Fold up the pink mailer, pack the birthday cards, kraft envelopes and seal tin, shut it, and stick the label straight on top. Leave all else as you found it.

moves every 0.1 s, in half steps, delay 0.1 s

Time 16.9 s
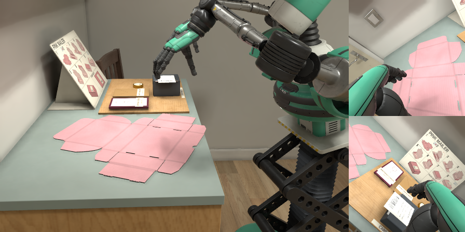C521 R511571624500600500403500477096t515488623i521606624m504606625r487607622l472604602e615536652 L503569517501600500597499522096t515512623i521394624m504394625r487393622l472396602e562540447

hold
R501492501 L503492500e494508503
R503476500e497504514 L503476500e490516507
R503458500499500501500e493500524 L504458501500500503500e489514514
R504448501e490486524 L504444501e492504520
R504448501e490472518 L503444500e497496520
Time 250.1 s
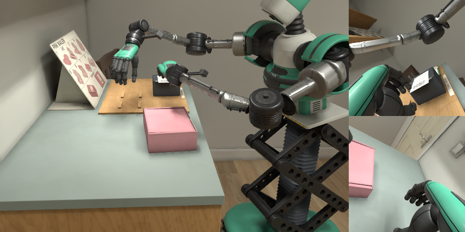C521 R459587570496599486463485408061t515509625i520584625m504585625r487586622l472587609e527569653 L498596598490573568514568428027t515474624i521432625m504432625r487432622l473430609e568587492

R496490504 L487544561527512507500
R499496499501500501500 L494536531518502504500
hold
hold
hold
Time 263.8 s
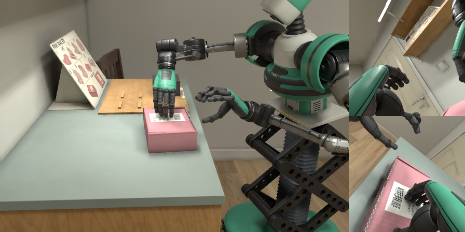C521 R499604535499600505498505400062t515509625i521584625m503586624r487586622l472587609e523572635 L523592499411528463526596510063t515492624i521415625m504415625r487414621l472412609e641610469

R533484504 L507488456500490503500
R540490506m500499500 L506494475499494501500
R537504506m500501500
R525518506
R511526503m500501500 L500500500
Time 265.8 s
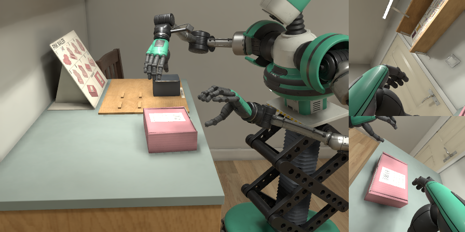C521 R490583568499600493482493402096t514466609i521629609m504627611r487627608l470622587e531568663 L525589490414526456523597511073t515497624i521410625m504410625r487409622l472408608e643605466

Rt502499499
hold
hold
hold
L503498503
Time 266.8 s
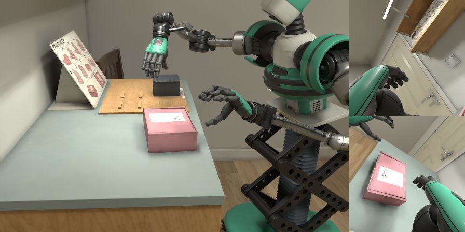C521 R490582569499600493481493402096t515464606i521630607m504630609r487631605l470624585e531567664 L525589490414526456523597511073t515497624i521410625m504410625r487409622l472408608e643605466

hold
hold
hold
hold
hold
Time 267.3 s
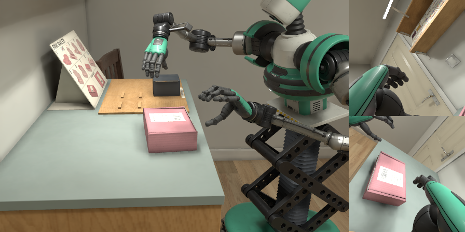C521 R490582569499600493481493402096t515464606i521630607m504630609r487631605l470624585e531567664 L525589490414526456523597511073t515497624i521410625m504410625r487409622l472408608e643605466

done
